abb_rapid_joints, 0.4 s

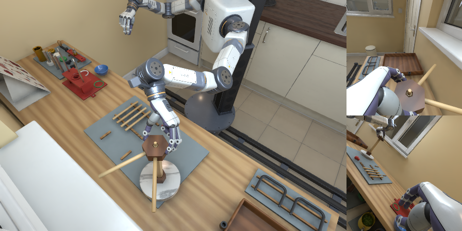R joints 46 45 -27 103 91 -59 -28, 586 -151 209, 28 41 -87, 41 76 50, 20, tips 15 29 124, 24 64 126, 6 64 125, -10 40 66, -21 39 60. L joints 79 53 -37 56 2 -106 117, 579 720 310, 44 45 -78, 72 -70 1, 69, tips 15 -4 124, 24 -88 125, 6 -88 125, -10 -43 56, -22 -42 51. Torso joints 607. Base. Camera 613 1040 850, -16 -60 -78, -97 25 0
T_ROB_R: MoveAbsJ [46.0,45.2,-27.2,103.3,90.8,-59.2,-28.0], vmax, fine, tool0;
T_ROB_R: g_MoveTo 20.1;
T_ROB_R: Set_thumb [15.0,29.0,124.2];
T_ROB_R: Set_index [23.7,64.1,125.5];
T_ROB_R: Set_middle [6.3,64.1,125.2];
T_ROB_R: Set_ring [-9.8,40.5,65.9];
T_ROB_R: Set_little [-21.0,39.3,59.5];
T_ROB_L: MoveAbsJ [79.0,52.9,-37.4,55.9,2.2,-105.6,117.1], vmax, fine, tool0;
T_ROB_L: g_MoveTo 68.6;
T_ROB_L: Set_thumb [15.0,-4.1,124.4];
T_ROB_L: Set_index [23.6,-87.7,125.2];
T_ROB_L: Set_middle [6.4,-87.8,125.3];
T_ROB_L: Set_ring [-9.9,-43.0,56.0];
T_ROB_L: Set_little [-21.9,-42.1,50.9];
Set_torso [606.8];
Set_base [0.0,0.0,0.0];

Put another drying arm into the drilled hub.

T_ROB_R: g_MoveTo 20.2;
T_ROB_R: Set_thumb [14.5,28.1,124.6];
T_ROB_R: Set_index [23.8,64.0,125.5];
T_ROB_R: Set_middle [6.3,63.9,125.2];
T_ROB_R: Set_ring [-9.8,40.8,65.1];
T_ROB_R: Set_little [-20.7,39.3,59.7];
T_ROB_L: g_MoveTo 80.5;
T_ROB_L: Set_thumb [14.8,2.7,124.2];
T_ROB_L: Set_index [23.8,-94.9,125.1];
T_ROB_L: Set_middle [6.4,-95.0,125.3];
T_ROB_L: Set_ring [-9.9,-42.1,57.5];
T_ROB_L: Set_little [-21.2,-41.1,51.8];
Set_base [0.1,0.0,0.0];
